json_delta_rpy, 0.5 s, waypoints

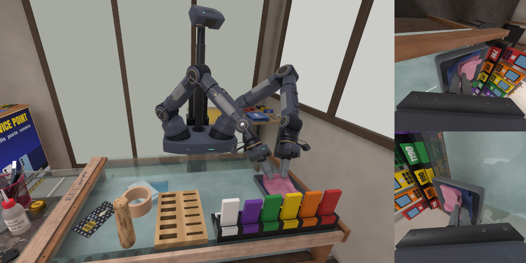R 559 230 965, 56 37 -74, -79 -4 -62, 4. L 556 288 964, 60 -31 -74, 79 4 62, 4. Base. Camera 1122 -107 1405, -91 8 -40, 8 100 2

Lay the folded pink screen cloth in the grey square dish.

{"right": {"position": {"x": -4.9, "y": -1.2, "z": -2.1}, "rotation": {"roll": -0.1, "pitch": 0.0, "yaw": 0.0}}, "left": {"position": {"x": -4.6, "y": -0.7, "z": -3.0}, "rotation": {"roll": 0.0, "pitch": 0.1, "yaw": 0.0}}, "base": {"forward": 0.0, "left": 0.1, "turn_left": 0.0}}
